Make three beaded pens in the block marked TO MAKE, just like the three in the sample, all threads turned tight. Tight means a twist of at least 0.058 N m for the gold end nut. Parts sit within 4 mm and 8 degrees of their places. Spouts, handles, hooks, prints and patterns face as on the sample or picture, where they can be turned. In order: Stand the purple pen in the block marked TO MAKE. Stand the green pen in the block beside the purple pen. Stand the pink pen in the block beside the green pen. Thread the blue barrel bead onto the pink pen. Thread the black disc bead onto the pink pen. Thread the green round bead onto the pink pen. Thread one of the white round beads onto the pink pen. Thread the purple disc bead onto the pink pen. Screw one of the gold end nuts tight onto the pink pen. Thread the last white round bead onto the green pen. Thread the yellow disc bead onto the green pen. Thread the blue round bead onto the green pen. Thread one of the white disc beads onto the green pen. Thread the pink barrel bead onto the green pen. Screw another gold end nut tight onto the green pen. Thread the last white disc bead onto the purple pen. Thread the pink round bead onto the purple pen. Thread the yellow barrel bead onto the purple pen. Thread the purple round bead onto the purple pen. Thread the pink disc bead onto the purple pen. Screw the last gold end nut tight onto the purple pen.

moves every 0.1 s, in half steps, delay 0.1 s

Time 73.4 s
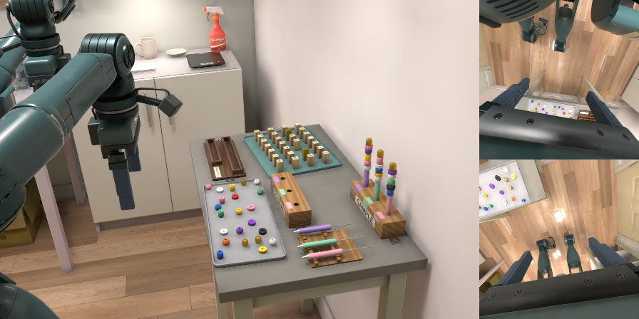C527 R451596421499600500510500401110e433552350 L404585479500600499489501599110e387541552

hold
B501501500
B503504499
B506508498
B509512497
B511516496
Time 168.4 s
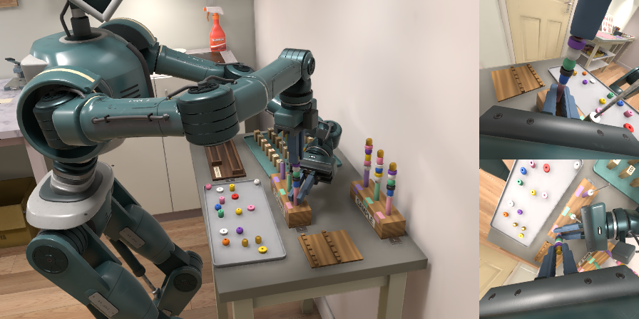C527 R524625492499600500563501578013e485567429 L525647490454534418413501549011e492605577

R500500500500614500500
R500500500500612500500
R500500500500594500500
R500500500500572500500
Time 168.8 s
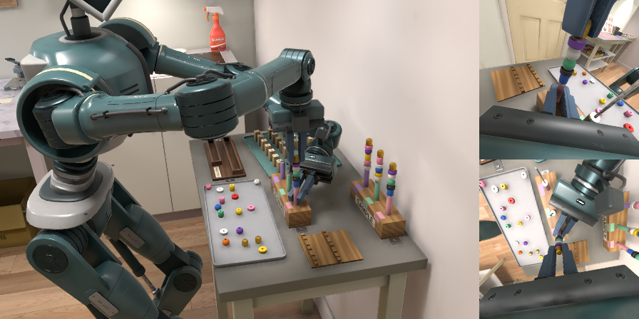C527 R524625492499600500600501506013e485565429 L525647490454534418413501549011e492605577

R500500500500540500500
R500500500500514500500
hold
hold
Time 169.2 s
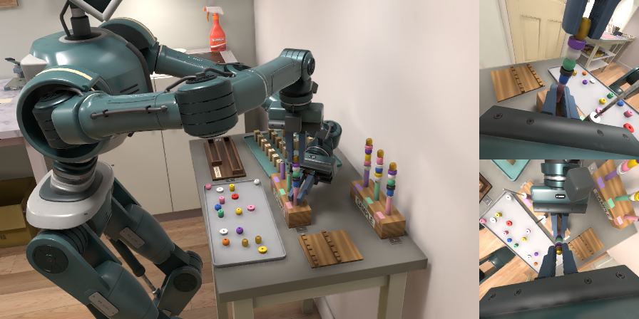C527 R524625492499600500596501473013e484564429 L525647490454534418413501549011e492605577

R500500500500500500510
hold
hold
hold
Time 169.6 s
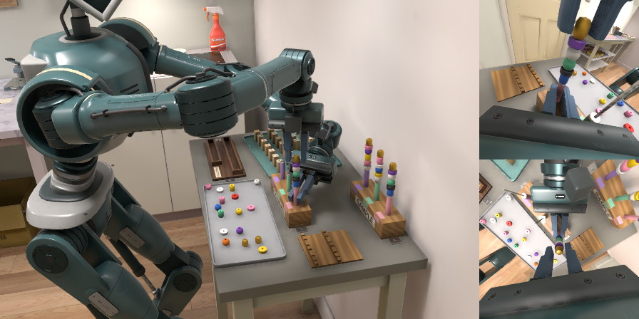C527 R524625492499600500596501473023e484564429 L525647490454534418413501549011e492605577

R500500500500496500500
R500500500500474500500
R500500500500448500500
R500500500500418500500
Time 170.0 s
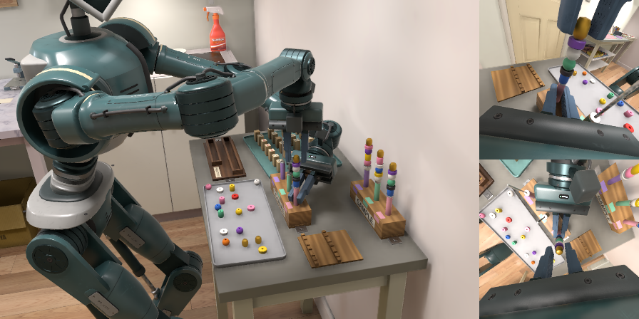C527 R524625492499600500599501485023e485564429 L525647490454534418413501549011e492605577

R500500500500396500500
R500500500500388500500
R500500500500386500500
R500500500500386500500
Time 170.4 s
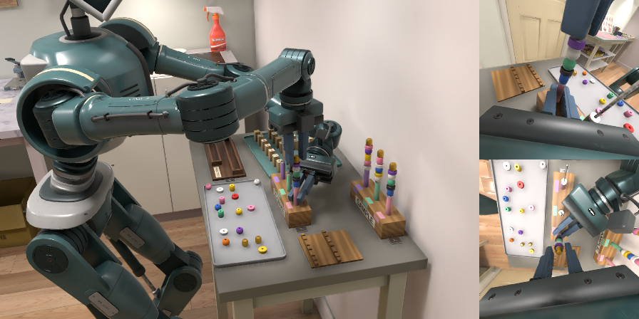C527 R524625492499600500583501556023e485566429 L525647490454534418413501549011e492604577

R500500500500386500500
R500500500500386500500e500502500
R500500500500384500500
R500500500500384500500
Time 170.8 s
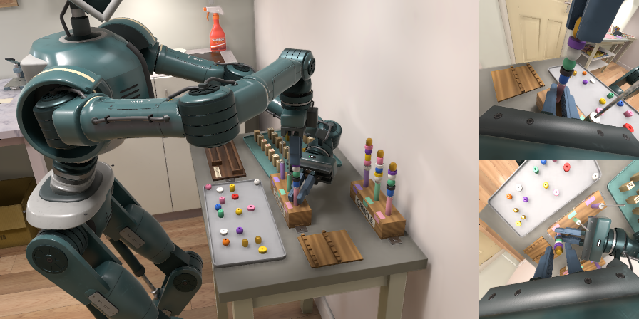C527 R524625492499600500515500599023e485568429 L525647490454534418413501549011e492605577

R500500500500384500500
R500500500500386500500
R500500500500386500500
R500500500500386500500
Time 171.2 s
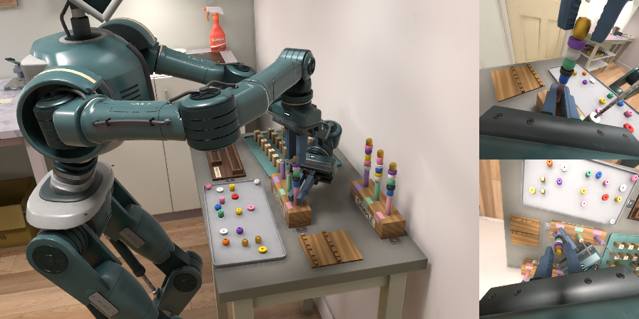C527 R524625492499600500437499577023e485570429 L525647490454534418413501549011e492605577

R500500500502386500500
R500500500500384500500
R500500500500384500500e500500500
R499500502500386500500
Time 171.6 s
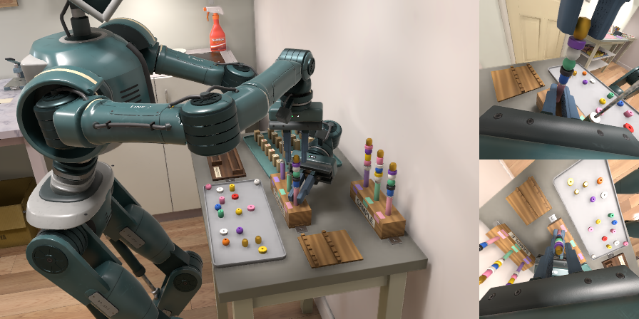C527 R524625492499600500400499505023e485572428 L525647490454534418413501549011e492605577

R500500500500386500500
R500500500500386500500
R500500500500384500500
R500500500500386500500
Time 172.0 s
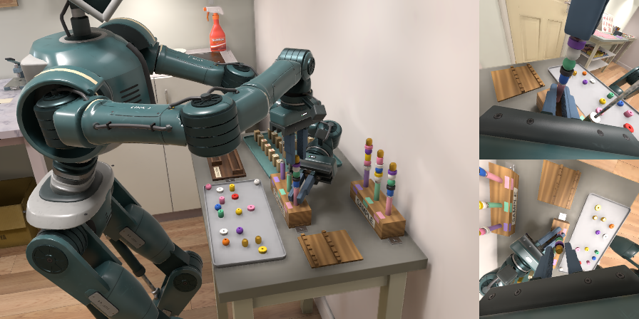C527 R524624492499600500429499429023e485572428 L525647490454534418413501549011e492605577

R500500500500386500500
R500500500500386500500
R500500500500386500500
R500500500500384500500
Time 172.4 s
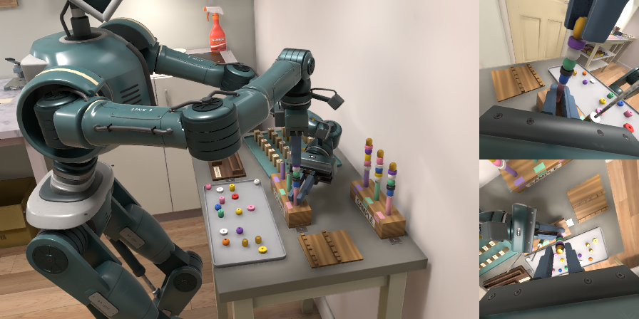C527 R524624492499600500505500400023e486574428 L525647490454534418413501549011e492605577

R500500500500388500500e500500500
R500500500500406500500
R500500500500430500500
R500500500500460500500
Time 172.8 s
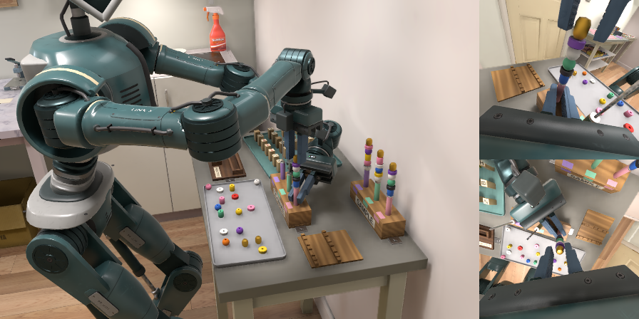C527 R524624492499600500570501429023e486574428 L525647490454534418413501549011e492604577

R500500500
hold
R500500500500500500484
hold
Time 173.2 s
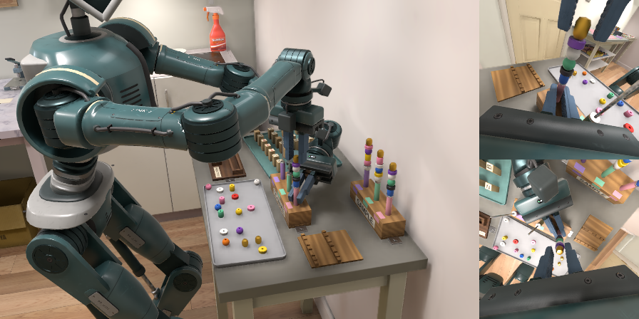C527 R524624492499600500578501438022e486574428 L525647490454534418413501549011e492604577

hold
hold
R498500500500506500500
R498500500500526500500
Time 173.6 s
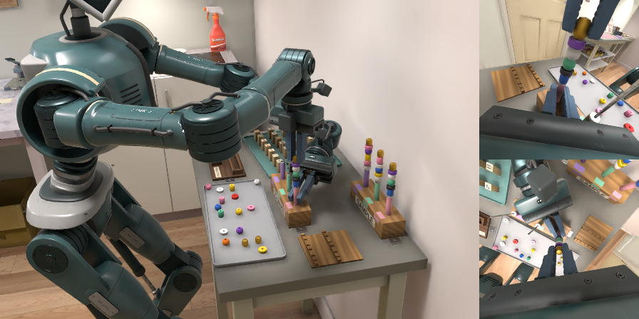C527 R524624492499600500578501437013e486574428 L525647490454534418413501549011e492605577

R500500500500552500500
R500500500500582500500
R500500500500602502500
R498500500500610502500e501488504
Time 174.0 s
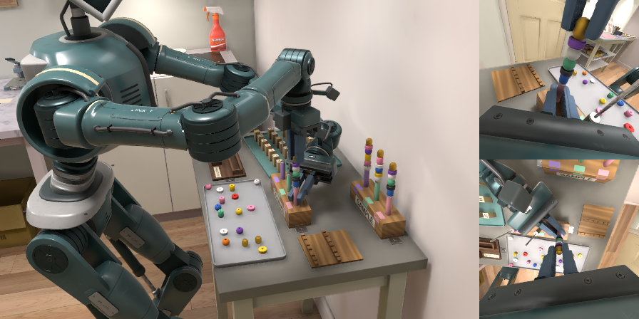C527 R524624492499600500543500410013e486574428 L525647490454534418413501549011e492604577

R498500500500614500500
R498500500500614500500
R500500500500614500500
R500500500500616502500
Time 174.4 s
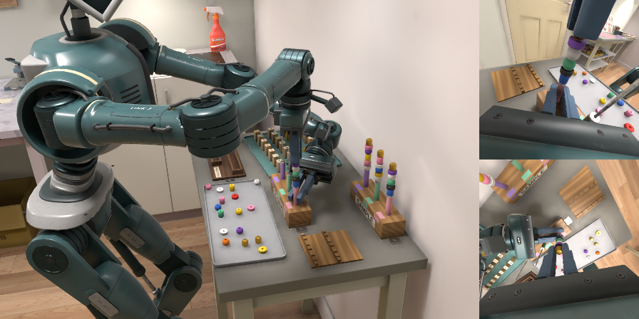C527 R524624492499600500463500407013e485573428 L525647490454534418413502549011e492605577

R500500500500616502500
R498500500500616500500
R498500500500614500500
R498500500500614500500
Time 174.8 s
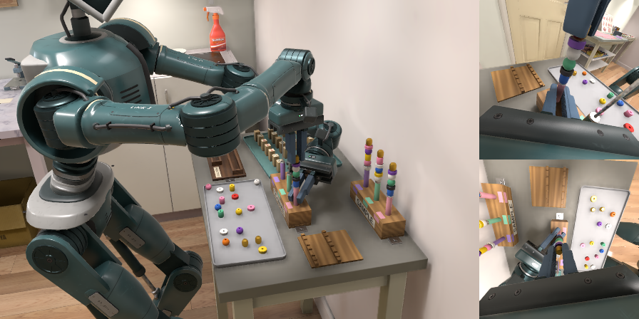C527 R524625491499600500406499466013e485572428 L525647490454533418413502549011e492605577

R500500502500614500500e501490504
R500500502500616502500
R500500500500614502500
R500502500500616500500
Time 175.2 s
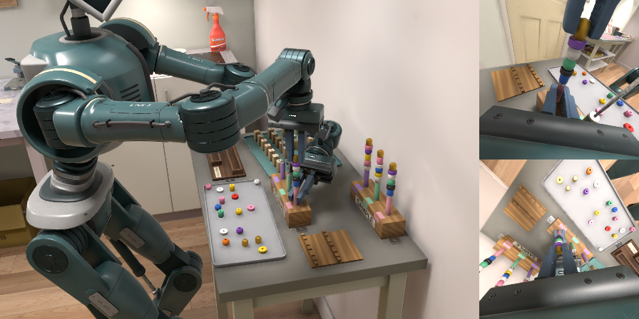C527 R524625492499600500411499546013e485571429 L525647490454533418413501549011e492605577

R500500500500616500500
R500500500500614500500
R500500500500614500500e498488500
R500500500500614500500
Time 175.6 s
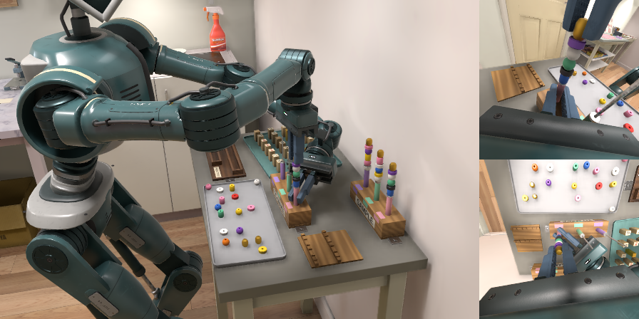C527 R524625492499600500475500597013e485570429 L525647490454533418413501549011e492605577

R500500500500614500500
R500500500500614500500
R500500500500614500500
R500500500500616500500
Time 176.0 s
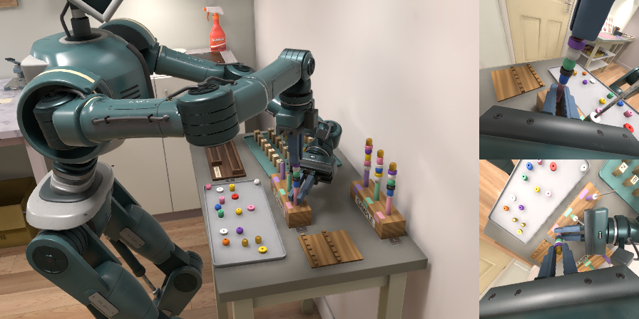C527 R524625492499600500554500584013e485568429 L525647490454534418413501549011e492605577

R500500500500616500500e499486502
R500500500500614500500
R500500500500612500500
R500500500500594500500
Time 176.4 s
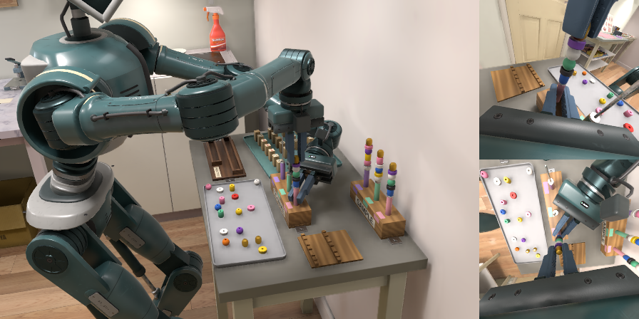C527 R524625492499600500599501516014e485566429 L525647490454534418413501549011e492605577

R500500500500572500500
R500500500500542500500
hold
hold
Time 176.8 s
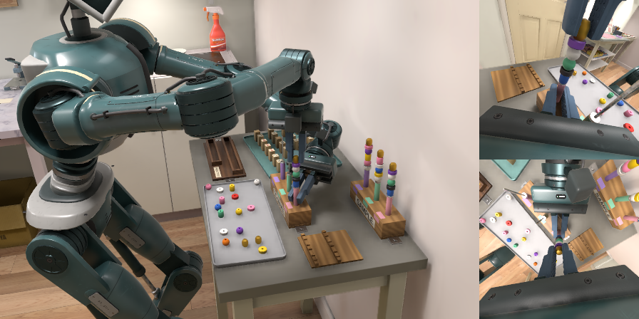C527 R524625492499600500596501473013e485565429 L525647490454534418413501549011e492605577

hold
R500500500500500500510
hold
hold
hold
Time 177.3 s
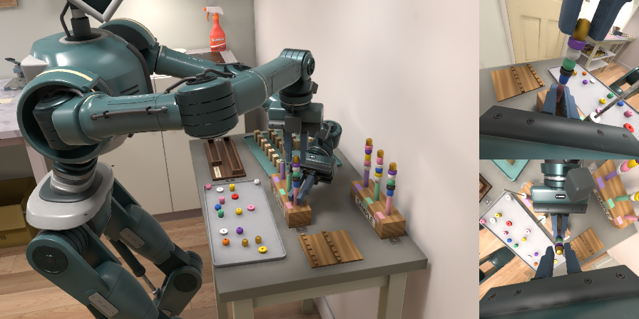C527 R524625492499600500596501473023e485565429 L525647490454534418413501549011e492605577

R500500500500486500500
R500500500500462500500
R500500500500432500500
R500500500500406500500
